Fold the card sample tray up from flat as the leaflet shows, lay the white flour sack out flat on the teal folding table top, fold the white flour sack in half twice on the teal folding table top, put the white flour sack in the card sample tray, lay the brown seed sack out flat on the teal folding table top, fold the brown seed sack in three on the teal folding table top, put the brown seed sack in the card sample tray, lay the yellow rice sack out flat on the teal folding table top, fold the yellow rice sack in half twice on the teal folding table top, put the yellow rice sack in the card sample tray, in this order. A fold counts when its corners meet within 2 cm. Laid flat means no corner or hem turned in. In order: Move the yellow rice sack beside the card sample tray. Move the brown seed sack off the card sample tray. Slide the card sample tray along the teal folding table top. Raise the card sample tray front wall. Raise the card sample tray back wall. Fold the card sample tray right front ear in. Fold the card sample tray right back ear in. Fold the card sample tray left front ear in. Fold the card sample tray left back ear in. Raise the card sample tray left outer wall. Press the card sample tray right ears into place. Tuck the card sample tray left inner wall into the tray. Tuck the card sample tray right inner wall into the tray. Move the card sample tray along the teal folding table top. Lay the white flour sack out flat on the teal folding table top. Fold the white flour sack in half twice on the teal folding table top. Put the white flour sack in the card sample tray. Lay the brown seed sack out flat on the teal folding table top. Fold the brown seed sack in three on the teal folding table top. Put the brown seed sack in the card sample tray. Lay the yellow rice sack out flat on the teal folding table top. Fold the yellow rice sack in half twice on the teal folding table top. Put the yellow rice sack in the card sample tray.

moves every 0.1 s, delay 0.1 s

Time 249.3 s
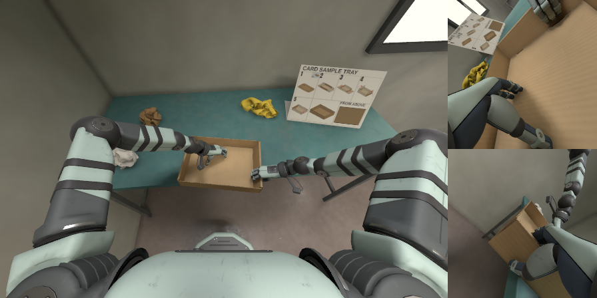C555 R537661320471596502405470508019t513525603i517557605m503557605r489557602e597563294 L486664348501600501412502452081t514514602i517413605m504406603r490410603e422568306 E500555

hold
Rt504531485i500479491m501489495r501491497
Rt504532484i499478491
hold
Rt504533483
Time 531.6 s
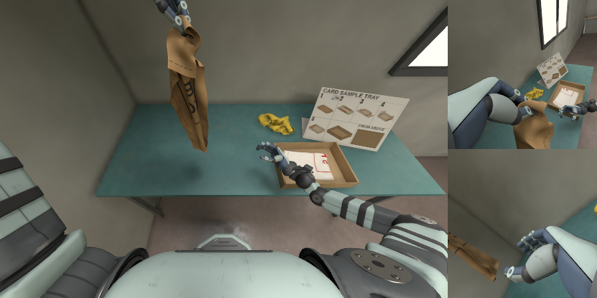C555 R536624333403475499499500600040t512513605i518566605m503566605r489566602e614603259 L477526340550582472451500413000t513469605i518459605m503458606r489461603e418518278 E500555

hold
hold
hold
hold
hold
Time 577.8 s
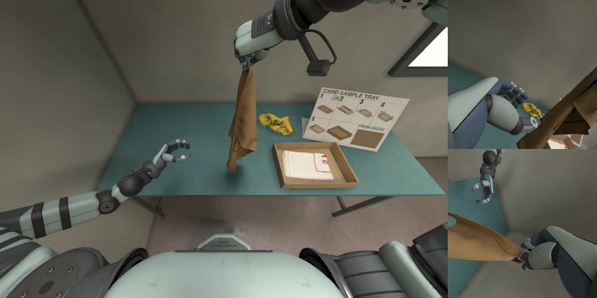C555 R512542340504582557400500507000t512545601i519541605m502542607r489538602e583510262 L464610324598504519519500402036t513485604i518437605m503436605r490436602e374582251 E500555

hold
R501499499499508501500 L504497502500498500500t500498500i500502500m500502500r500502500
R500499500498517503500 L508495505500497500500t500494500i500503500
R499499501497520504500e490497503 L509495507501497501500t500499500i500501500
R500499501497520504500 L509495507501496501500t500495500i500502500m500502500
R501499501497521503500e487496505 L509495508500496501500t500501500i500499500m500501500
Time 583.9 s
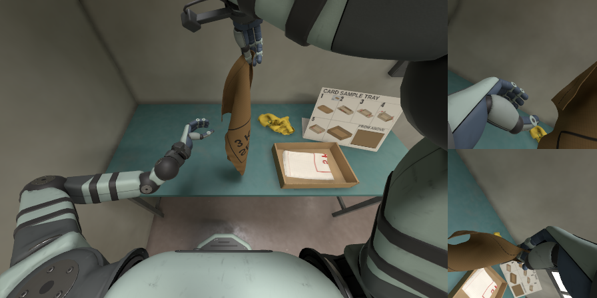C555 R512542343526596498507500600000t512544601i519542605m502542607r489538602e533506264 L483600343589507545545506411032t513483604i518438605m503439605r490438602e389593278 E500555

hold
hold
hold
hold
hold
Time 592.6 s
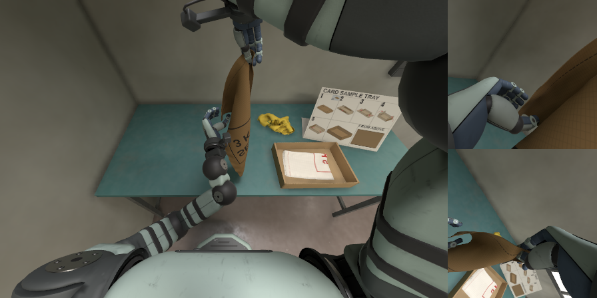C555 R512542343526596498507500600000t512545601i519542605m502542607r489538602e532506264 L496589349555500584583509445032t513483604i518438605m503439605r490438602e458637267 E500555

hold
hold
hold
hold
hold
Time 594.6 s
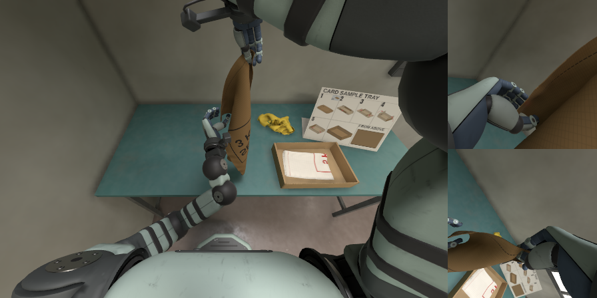C555 R512542343526596498507500600000t512545601i519542605m502542607r489538602e532506264 L496589349555500584583509445030t513482604i518439605m503440605r490439602e458637267 E500555

Lt500496500i500504500m500505500r500505500
Lt500496500i500504500m500505500r500505500
Li500504500m500505500r500505500
Lt500496500i500504500m500505500r500505500
Li500504500m500505500r500505500
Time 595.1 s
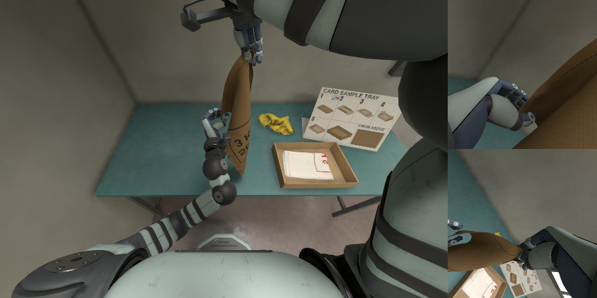C555 R512542343526596498507500600000t512545601i519542605m502542607r489538602e532506264 L496589349555500584583509445017t513476604i518445605m503448605r490447602e458637267 E500555

Lt500496500i500504500m500505500r500505500
Lt499496500i500505500m500505500r500506500
Lt499496500i500505500m500505500r500506500
Lt500496500i500505500m500505500r500505500
Lt500496500i500505500m500505500r500505500
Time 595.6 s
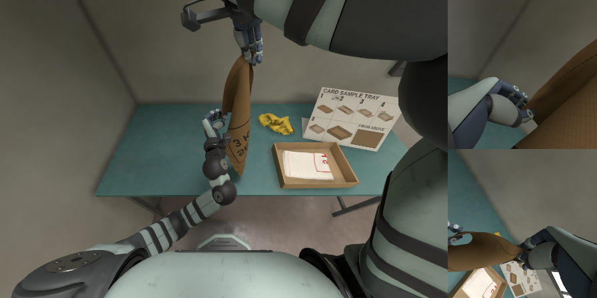C555 R512542343526596498507500600000t512545601i519542605m502542607r489538602e532506264 L496589349555500584583509445004t512471604i518452605m503455606r490455603e458637267 E500555

Lt500496500i500505500m500506500r500506500
Lt500496500i500505499
Lt500495500i500506499
Lt500493500
Lt500494499i499503499
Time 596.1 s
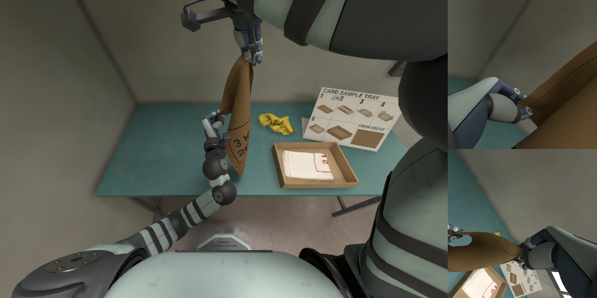C555 R512542343526596498507500600000t512545601i519542605m502542607r489538602e532506264 L495589349555500584583509445000t513468606i518457606m503460607r490462603e458637267 E500555

Lt502478490i498512495m501508495
Lt505463478i497521489m502513492
Lt508456468i497527484m503515490
Lt508460471
hold
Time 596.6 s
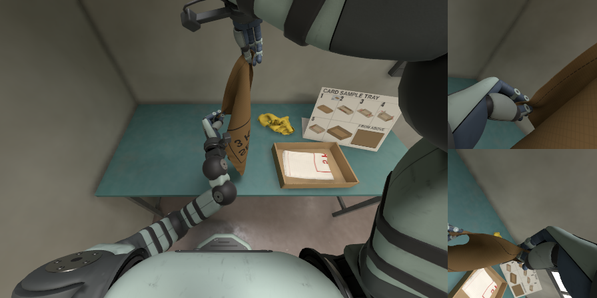C555 R512542343526596498507500600000t512545601i519542605m502542607r489538602e532506264 L496589349555500584583509445000t512462604i518457606m503462605r490462603e458637267 E500555

hold
hold
hold
hold
hold
hold
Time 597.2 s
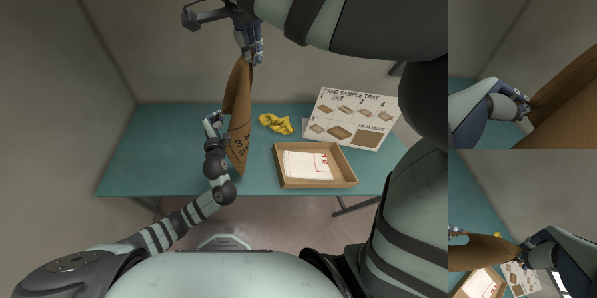C555 R512542343526596498507500600000t512545601i519542605m502542607r489538602e532506264 L495589349555500584583509445000t512462604i518457606m503462605r490462603e458637267 E500555

hold
hold
hold
hold
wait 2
R504500494502498514500 L494494492499509503500e484504497
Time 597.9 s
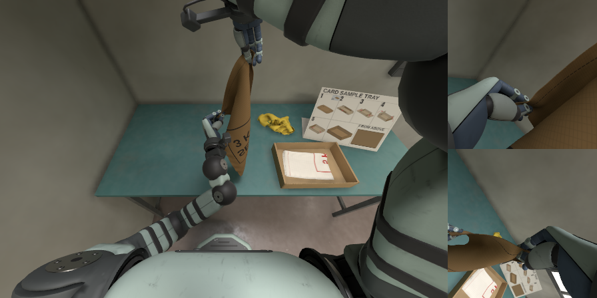C555 R512542343526596498507500600000t512545601i519542605m502542607r489538602e532506264 L496589349555500584583509445000t512462604i518457606m503462605r490462603e458637267 E500555

R507501490504496528500 L489488485499518506500e464504499
R509499487505496534500 L490485481499521508500
R509500488505496533500 L491484481499520508500
R505500491503496525500 L492487486499515506500
R501500494502497517500 L493491490500510504500
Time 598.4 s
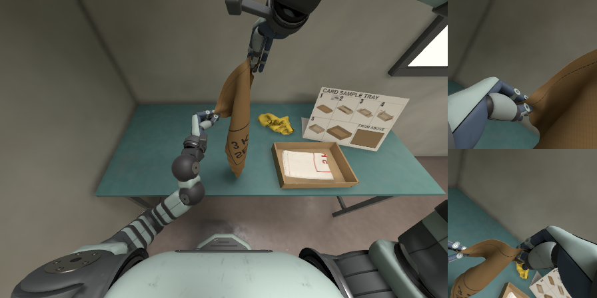C555 R514543339477597505502496600000t512544601i519541605m502542607r489538602e567506265 L491583341577510563561516423000t512462604i518457606m503462605r490462603e436637269 E500555

R499501495502498513500 L493492491500509503500
R501501494502498513500 L495491491500509503500
R502500493501498513500 L497493490500508503500e440452508
R505501493501498514500 L498493489500509503500
R506502492502498515500 L497493490499510504500
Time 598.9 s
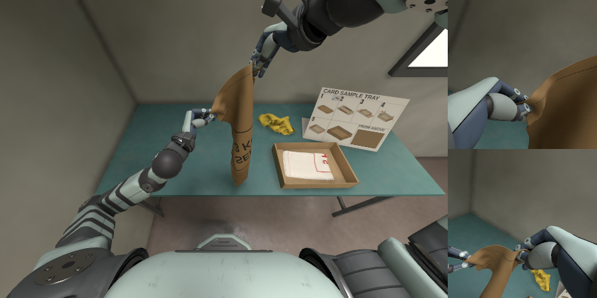C555 R514543336453588506499493600000t512544601i519541605m502542607r489538602e587514265 L489580337585515550547518414000t512462604i518457606m503462605r490462603e404619274 E500555

R506503492502498516500 L493493491498510505500e460436502
R505504491502498517500 L492493491498511505500e470447495
R506505488503497522500 L490488490499514505500e472451485
R508508484504496528500 L487482487498518507500e472449477
R510509482504495530500 L486478485498520509500e477456474
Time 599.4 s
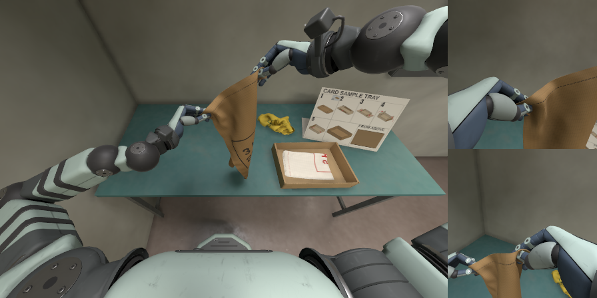C555 R517545332425566507498488599000t512544601i519541605m502541607r489538602e605529263 L484575331592524530526519405000t512462604i518457606m503462605r490462603e384588272 E500555

R510509482504494528500 L486478485498521511500e486468478
R508507485504491512500 L487479486501519517500
R505504488506488489500 L488479488504516525500
R502503491507487474500 L490481490506514529500
R501503491507486470500 L491482490507515530500
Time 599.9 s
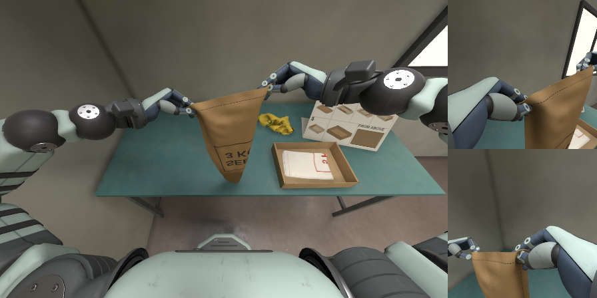C555 R521549324415553498484479596000t512545601i519541605m502541606r489538602e618548258 L476564324584554501487521403000t512461603i518456606m503462605r490462603e377570265 E500555

R502503490507486469500 L493483490507514530500
R503503490507486469500 L495483489507514531500e521455518
R503504489507486470500 L496484489507514531500e523447509
R502504489507486470500 L495483489507514531500e525444500
R501502491505490477500 L496487491505510523500t507463472e520458496
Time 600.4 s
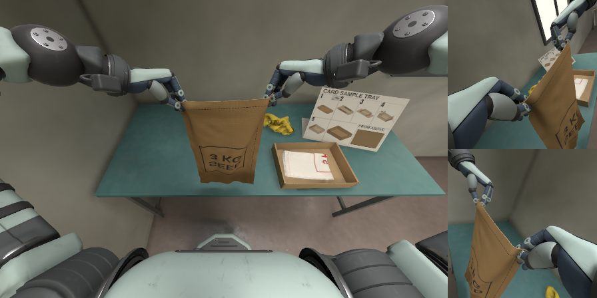C555 R523553319459591491449486585000t512546600i519542605m502541606r489538602e609532260 L472557318540591491451514414000t512461603i518456606m503463605r490462603e387548273 E500555

R500500495502496489500 L497493495503504510500
hold
hold
L500500500
hold
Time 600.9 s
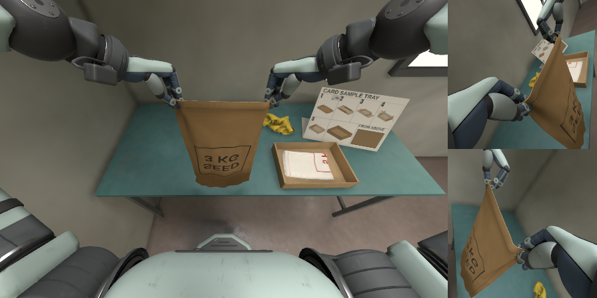C555 R523553318474596492442492581000t512546600i519542605m502541606r489538602e603524260 L470554317526596492444509418000t512461603i518456606m503462605r490462603e392536272 E500555

hold
hold
hold
hold
hold
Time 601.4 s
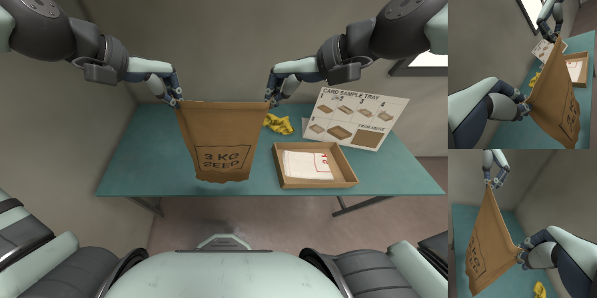C555 R523553318474596492442492581000t512546600i519542605m502541606r489538602e603524260 L470554317526596492444509418000t512461603i518456606m503462605r490462603e392536272 E500555

hold
R501500499
hold
hold
hold
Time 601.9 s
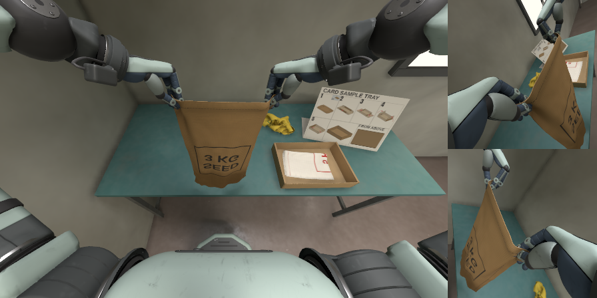C555 R524553318474596492442492581000t512546600i519542605m502541606r489538602e603524260 L470554317526596492444509418000t512461603i518456606m503462605r490462603e392536272 E500555

hold
hold
hold
hold
hold
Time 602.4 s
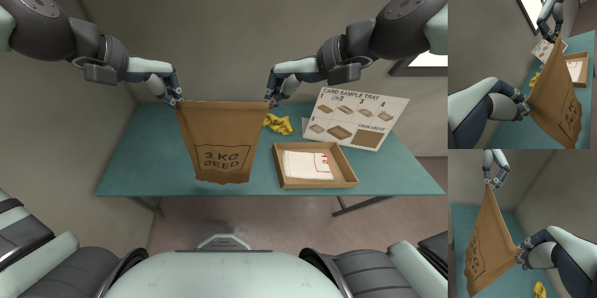C555 R524553318474596492442492581000t512546600i519542605m502541606r489538602e603524260 L470554317526596492444509418000t512461603i518456606m503462605r490462603e392536272 E500555

hold
hold
hold
hold
hold
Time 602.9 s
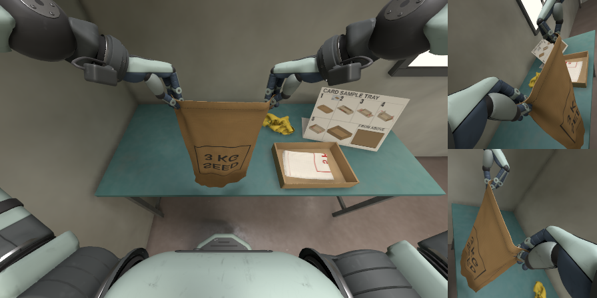C555 R524553318474596492442492581000t512546600i519542605m502541606r489538602e603524260 L470554317526596492444509418000t512461603i518456606m503462605r490462603e392536272 E500555

hold
hold
hold
R498506481494491498500 L499507481494509503500e497497493
R496513463489483495500 L499514463489518505500e494494486
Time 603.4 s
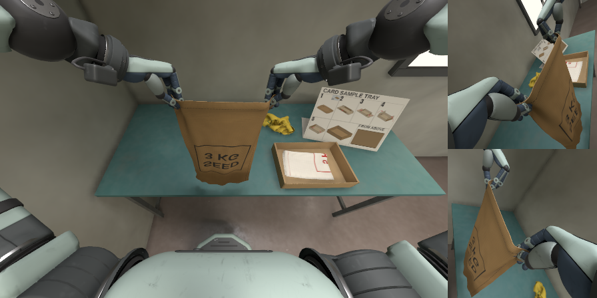C555 R523553317475596490440493580000t512546600i519542605m502541606r489538602e603524260 L470554316525596491442507419000t512461603i518456606m503462605r490462603e392536272 E500555

R496518457486480494500 L498518458487521506500e495495488
R496521460487480494500 L498521462487520506500e497500496
R497528472490486496500 L499528472491514504500
R499536482494492498500 L499536483494508502500i496529483
R500542491497496499500 L499543492497504501500
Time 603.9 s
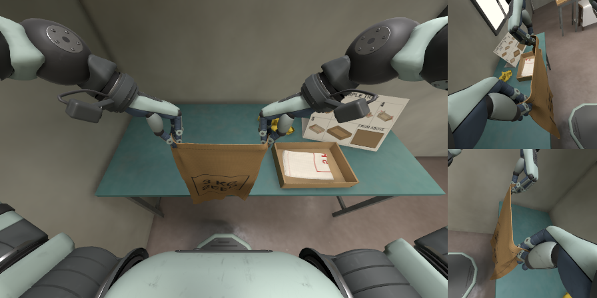C555 R522566298491593465419514557000t512546600i519543606m502541606r489538602e604526263 L470567297509594466420487441000t512460603i518455606m503462605r490462603e390536268 E500555

R501546496 L499547496
R501549498499498500500 L499549498499501500500
R501549498 L500548499
R501549498499498500500 L500549499500502500500
R501548499 L500549499e497523509
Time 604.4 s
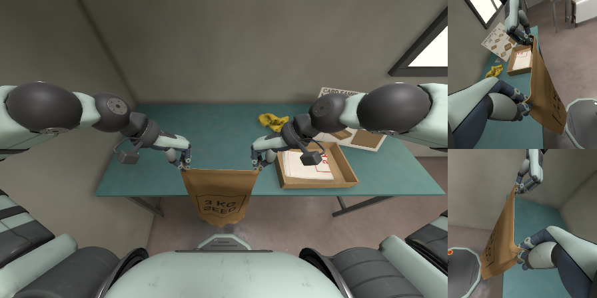C555 R521591297494593463417516554000t512546600i519543606m502541606r489538602e606533268 L470592296507593463419484444000t512460603i519455606m503462605r490462603e386546270 E500555

R501548499500499500500 L500549500500501500500e497524510
R501548499500499500500e499521520 L499549500e499524510
R501547500e496522521 L499548501500501500500
R501547503500500499500e494521521 L500546504
R501543511501503499500 L500543512501497501500
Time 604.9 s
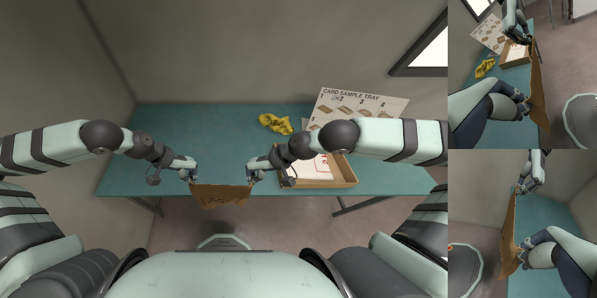C555 R521618298495593463416517552000t512546600i519543606m502541606r489538602e605543278 L470619297505593463417483447000t512460603i519455606m503462605r490462603e385558275 E500555

R501538520502506498500 L499538520503493502500
R501533528504509498500 L499533528504490502500
R501531534505511498500i495472483 L499530534505488502500
R501530536505512497500 L500529536505488502500
R501529537505513497500 L500529537505488503500
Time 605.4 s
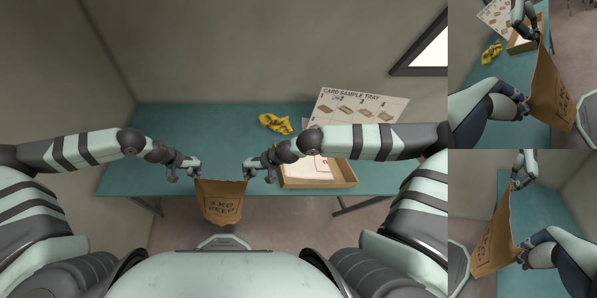C555 R522637312495595469425517564000t512546600i519543606m502541606r489538602e600551288 L469638312506595469427483434000t513460603i519455606m503462605r490462603e389566282 E500555

R501528538505513497500 L500529538505488503500
R501528538505512498500e484520517 L500528538505487502500
R501527539505512498500e485522516 L500526539505487501500e514519514
R500525541504513499500 L500524540505488501500
R500522542503513500500 L500522542504488500500
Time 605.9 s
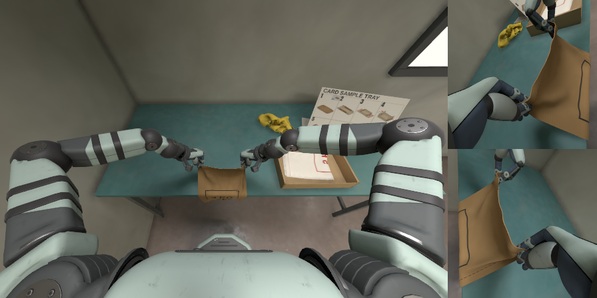C555 R522653334494597477441515579000t512546600i519543606m502541606r489538602e591560297 L468654333507597477443485419000t513460603i519455606m504463605r490462603e397573290 E500555

R500520543503513501500 L501520543503487499500
R500518544503512501500 L501518544503487499500
R500517544503512501500 L500517544503488499500
R500517543503512501500 L500517543502489499500e527519512
R499516540502511501500 L500516540502489499500
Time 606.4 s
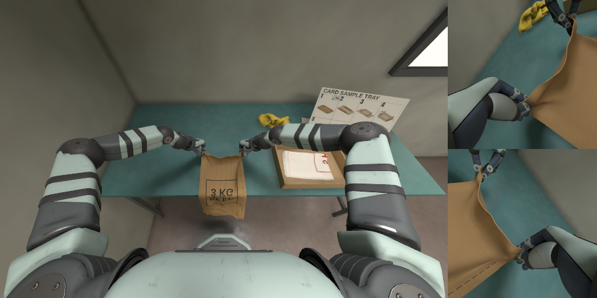C555 R522663358489598483460511591000t512546600i519543606m502541606r489538602e579570304 L468664357512598484463489408000t513460603i519455606m504463605r490462603e408580298 E500555

R499509524501507501500 L500509524502493499500
R500502507 L500502507
L500499498
hold
R500499499501501500500
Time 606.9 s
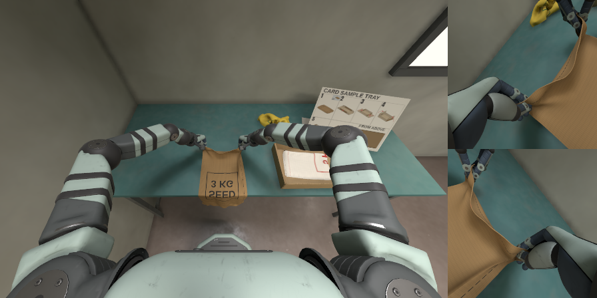C555 R522667367486598486468509594000t512546600i519543606m502541606r489538602e573575306 L468668366514598487470491405000t513460603i519455606m504463605r490462603e415585301 E500555

hold
L500500500
L500500500
hold
hold
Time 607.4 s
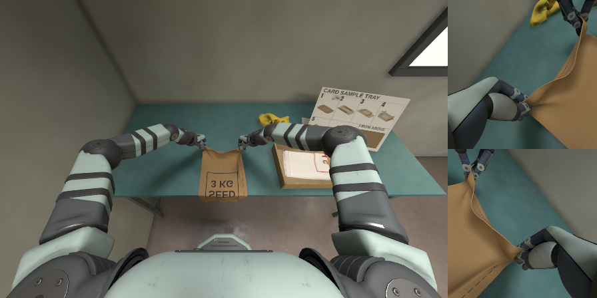C555 R521667367486598486468509594000t512546600i519543606m502541606r489538602e573575306 L468668367514598487470491405000t513460603i519455606m504463605r490462603e416585300 E500555

hold
hold
hold
hold
hold
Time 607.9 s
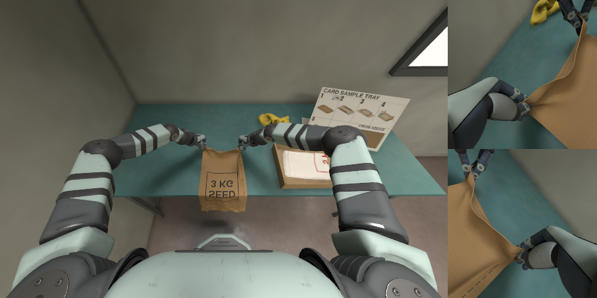C555 R521667367486598486468509594000t512546600i519543606m502541606r489538602e573575306 L468668367514598487470491405000t513460603i519455606m504463605r490462603e416585301 E500555

B504500500
B513500500
B522500500
B530500499
B537501499
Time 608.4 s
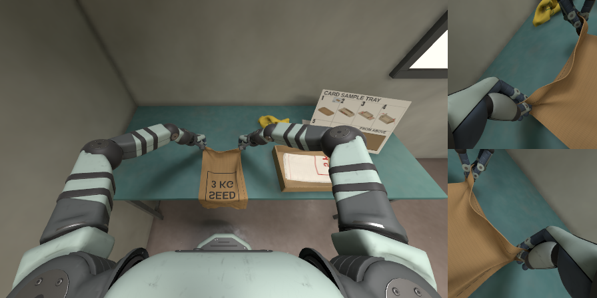C555 R521667368486598487468509594000t512546600i519543606m502541606r489538602e572576306 L468668368514598487470492405000t513460603i519455606m504463605r490462603e416585301 E500555

B543501499
B544501500
B545500500
B542500499
B537500499
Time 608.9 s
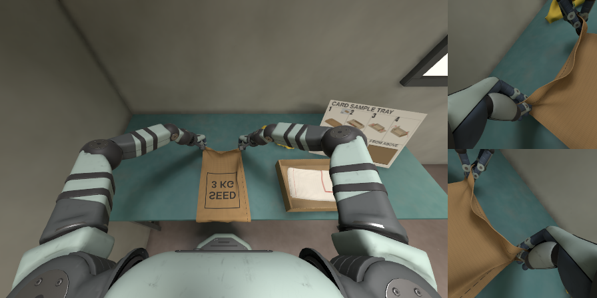C555 R522667367486598486468509594000t512546600i519543606m502541606r489538602e573575303 L468668366514598487470491405000t513460603i519455606m504463605r490462603e416585298 E500555

R501498497 B531501500
B523501500
B514500500
hold
hold
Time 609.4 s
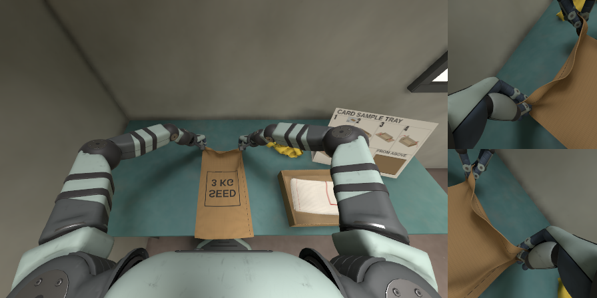C555 R522667366486598486468509594000t512546600i519543606m502541606r489538602e573575304 L468668366514598487470491405000t513460603i519455606m504463605r490462603e416585299 E500555

hold
hold
hold
hold
hold
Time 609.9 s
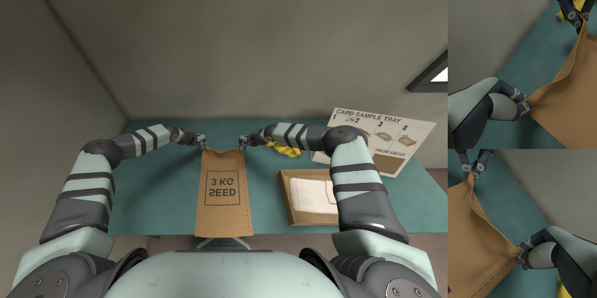C555 R522667367486598486468509594000t512546600i519543606m502541606r489538602e573575306 L468668367514598487470491405000t513460603i519455606m504463605r490462603e416585301 E500555

hold
hold
hold
hold
hold
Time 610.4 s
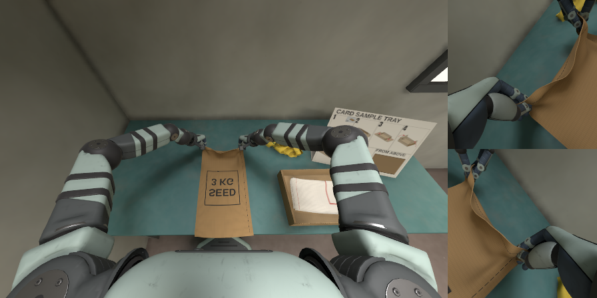C555 R522667367486598486468509594000t512546600i519543606m502541606r489538602e573575306 L468668367514598487470492405000t513460603i519455606m504463605r490462603e416585301 E500555

hold
R500505504495505499500 L500505503495495501500
R500512510490510498500 L500511509490490502500
R500515514489512497500 L501514513489488503500
R501514516490511497500 L500514514490488503500
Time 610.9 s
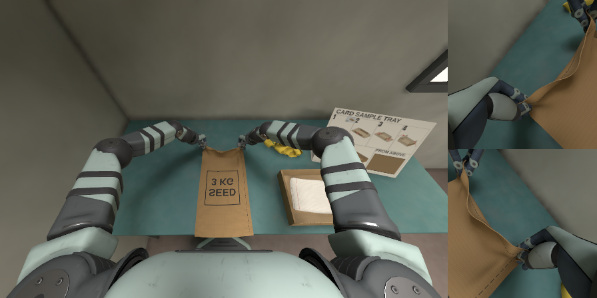C555 R522670370487597478478518596000t512546600i519543606m502541606r489538602e567578308 L468671370514597479480482404000t513460603i519455606m504463605r490462603e422586303 E500555

R500514516494511500500 L500513515493489501500
R500513516498510501500 L499513515498490499500
R502510512500507501500 L497512510500492499500e541518495
R502505507501505501500 L497508505500495499500e534516494
R503504506501505501500e478520492 L499500507502496499500e527515493
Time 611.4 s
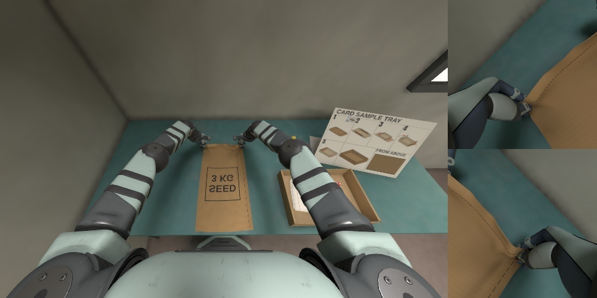C555 R522677378482595473493526596000t512546600i519543606m502541606r489538602e548590307 L467679377519594473497473404000t513460603i519455606m504464605r490462603e445593304 E500555

R506505509502506501500e481523491 L498499510504495499500e515515492
R503504507502504501500e490514494 L499502507502496499500e504516493
R497501500499501500500e495520491 L501503499498499499500e499514494
Re495516491 L501501494497500500500e498507496
Le498502497
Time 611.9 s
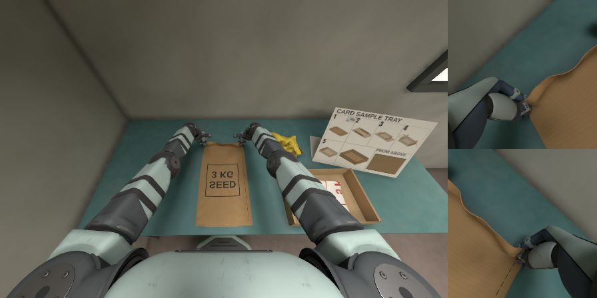C555 R521679382480594474498526597000t512546600i519543606m502541606r489538602e541599303 L468680381521594475501474403000t513460603i519455606m504464604r490462603e453600302 E500555

R501498495
hold
R502498496
hold
hold
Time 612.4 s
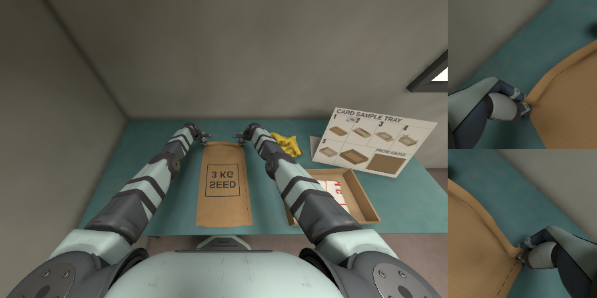C555 R522679382480595474498526597000t512546600i519543606m502541606r489538602e541601302 L468680382521594475501474404000t513460603i519455606m504464604r490462603e452601301 E500555

hold
hold
R504498496501502503500e509491504 L496499495501499498500e492490505
R503497496502502505500 L496497495502498495500e484480509
R502495496503501506500 L498495496503498494500
R502496495502501506500 L499496496503499494500
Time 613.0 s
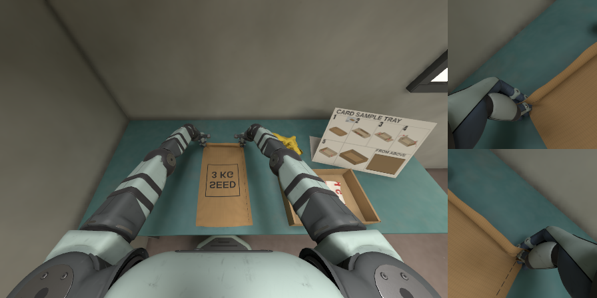C555 R522680382476594476499524597000t512546600i519543606m502541606r489538602e544597305 L467681381525594476502475403000t513460603i519455606m504464604r490462603e448597303 E500555

R503496496502502506500 L497497496502499494500
R502497496502502506500 L498496497502499494500
R502497497502501504500 L499497497502499496500
L499498497
hold
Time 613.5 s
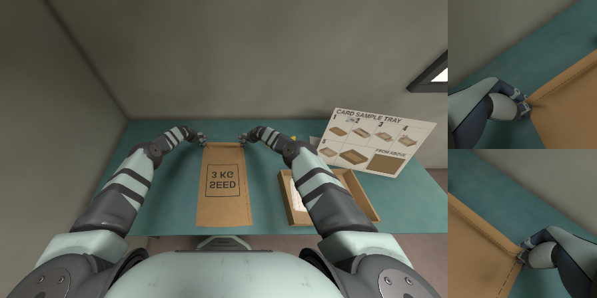C555 R523679382466592480499521598000t512546600i519543606m502541607r489538602e552591307 L466680381534592481501479402000t513460603i519455606m504464604r490462603e440592305 E500555

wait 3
R500498497
R499498496
hold
hold
Ri495474485 Lt506464473i496527485
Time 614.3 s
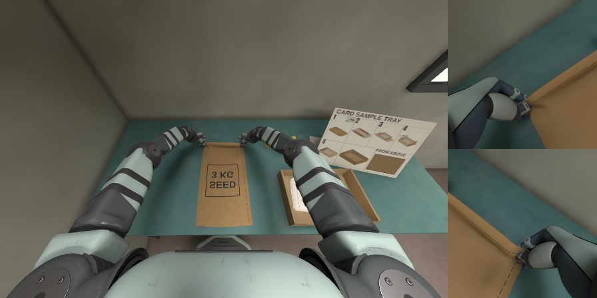C555 R523679382466592480499521598000t512546600i519543606m502541607r489538602e552590307 L466680381534592481501479402000t513460603i519455606m504464604r490462603e440592305 E500555

Rt506523483i495477487m503488492r500504501 Lt505470480i497524488m501507495r499496500
R501498498t502500499i498495497m501505498r499513502 Lt501493495i498504497m500490500r498485501
Rt501472504i500516500m501521499r499524501 L500497497t500521501i499484500m499473503r498472502
Rt501467505i499522500m500524499r499523500 Lt500530502i499480500m498471502r499476500
Rt501457505i499524499m501526500r501515499 Lt499533502i499478498m500474500r501486498
Ri496519498m503519499r501510499 L500499497t499517500i500488498m501488498r502493498
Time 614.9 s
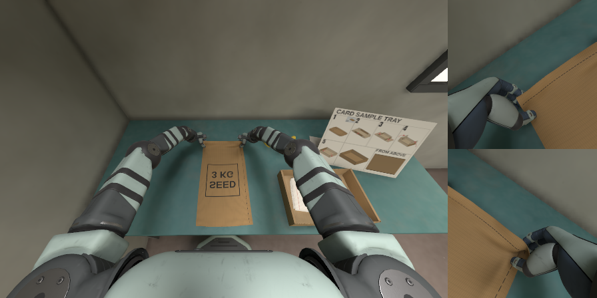C555 R523679382466592480499521598024t513524604i519560606m502560605r488562603e553590307 L466679381534592481501480402029t513480605i517439606m502438607r488436604e440592305 E500555

Rt500491499i497510498m502510499 Lt500505500i500496499m501496499
Rt500501500i499501500m501500500
R500498497i501496501m499496501
Rm499496501 Lt500499500
R500497498t500501500 L500497497
